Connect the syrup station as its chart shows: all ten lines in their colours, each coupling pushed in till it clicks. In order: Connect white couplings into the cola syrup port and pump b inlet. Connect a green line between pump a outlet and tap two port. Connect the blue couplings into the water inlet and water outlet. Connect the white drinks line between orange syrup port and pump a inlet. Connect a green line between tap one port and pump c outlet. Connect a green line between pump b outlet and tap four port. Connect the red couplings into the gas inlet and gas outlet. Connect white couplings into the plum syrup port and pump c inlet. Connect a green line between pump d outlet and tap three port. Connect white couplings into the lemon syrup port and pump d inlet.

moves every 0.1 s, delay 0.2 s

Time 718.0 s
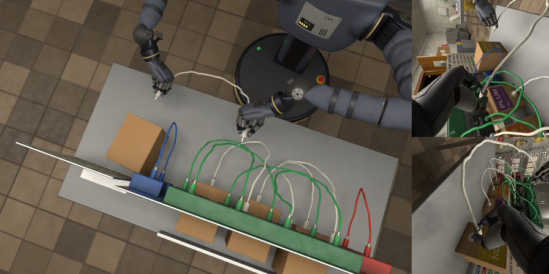C580 R449812342469571437590500456004t516533624i516560625m507545563r490542556l478542551e468769454 L525765295477571434594500467004t516467624i516441625m507455563r490457556l478459551e631706294

R503500494
hold
hold
hold
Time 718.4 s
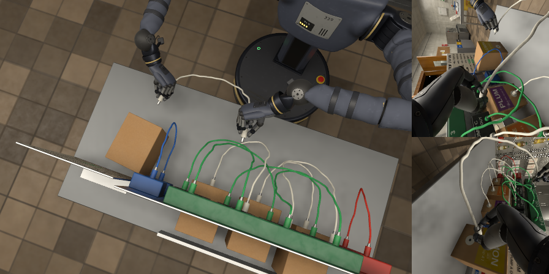C580 R451812338470571436591500458004t516533624i516560625m507545563r490542556l478542551e468773450 L525765295477571434594500467004t516467624i516441625m507455563r490457556l478459551e631706294

R500499500
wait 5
R499502497 L494498488
R498504493 L486495474
R498506490 L480496463e489500501
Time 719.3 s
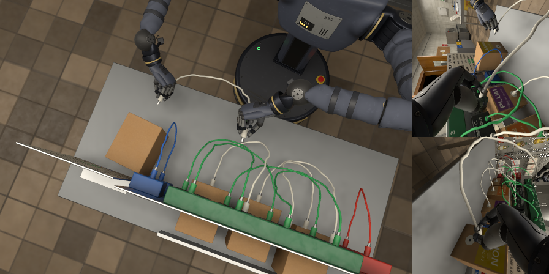C580 R451812338470571436591500457004t516533624i516560625m507545563r490542556l478542551e468773450 L525765295477571434594500467004t516467624i516441625m507455563r490457556l478459551e631706294

R498507489 L477498458499500500500e485501502
R498507490 L476501459e482505501
R498505491 L477505461e480510499
R498504492500500501500 L478507463e479512499
